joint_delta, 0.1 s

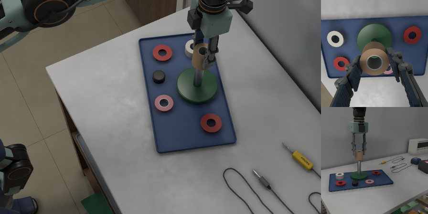R joints 1 58 1 47 -1 75 -1, 700 0 177, 0 0 -100, 2 -100 0, 49. Torso joints 399. Camera 320 -605 1143, 20 44 -87, 93 -36 3

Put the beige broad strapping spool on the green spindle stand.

R498504498514497480499490
